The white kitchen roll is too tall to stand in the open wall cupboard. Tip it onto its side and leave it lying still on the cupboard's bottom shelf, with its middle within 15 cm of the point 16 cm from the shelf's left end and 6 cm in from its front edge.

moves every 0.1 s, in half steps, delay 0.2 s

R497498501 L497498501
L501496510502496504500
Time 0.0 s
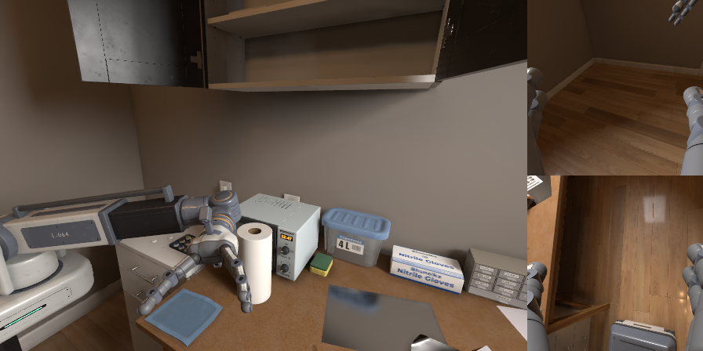C516 R427571239566575507464539415126t500425646i512574647m488574647e370536250 L476569323497517402402517506126t500575645i512426647m488426647e453564384

L505496522505488508500
L510494537510480511500
L511496547512472515500
L514496553513468517500
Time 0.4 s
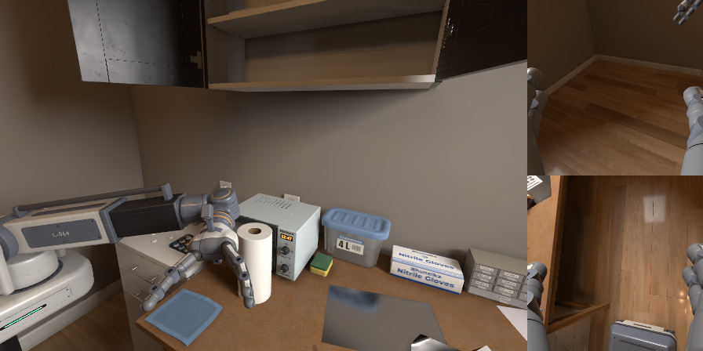C516 R427571239566575507464539415126t500425646i512574647m488574647e370536250 L478569325502519402401514501126t500575645i512426647m488426647e452563385

L515496556512468519500
L516496559514468520500
L516498559515468518500
L515496561513468517500
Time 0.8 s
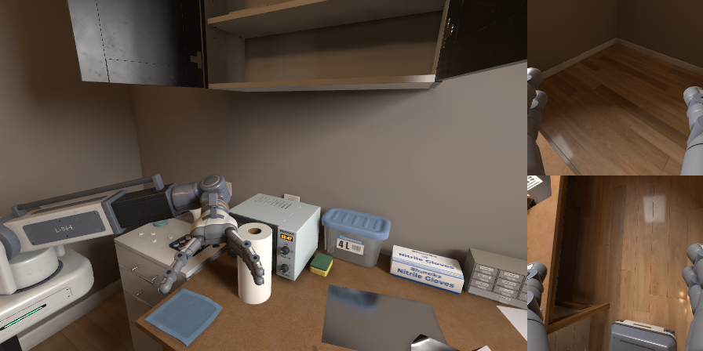C516 R427571239566575507464539415126t500425646i512574647m488574647e370536250 L481569336519529406402502481126t500575645i512426647m488426647e446559392

L515498561513468517500
L513498562514468520500
L513500562514468520500
L512500564513468517500
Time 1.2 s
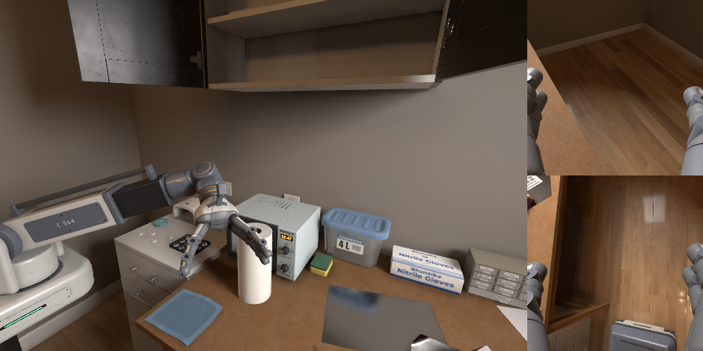C516 R427571239566575507464539415126t500425646i512574647m488574647e370536250 L485570349535541416409493459126t500575645i512426647m488426647e440553398

L512502564513468517500
L511502566513468517500
L511502566513466517500
L510504565513466517500
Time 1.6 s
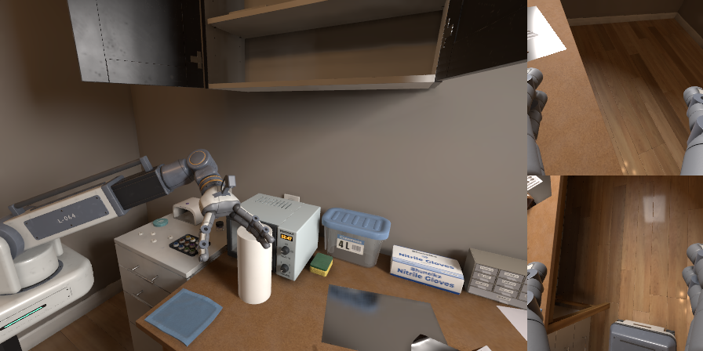C516 R427571239566575507464539415126t500425646i512574647m488574647e370536250 L488570362547553429422486438126t500575645i512426647m488426647e437548402

L509504566513468517500
L509506566512468519500
L508506568512466519500
L506506567513466517500
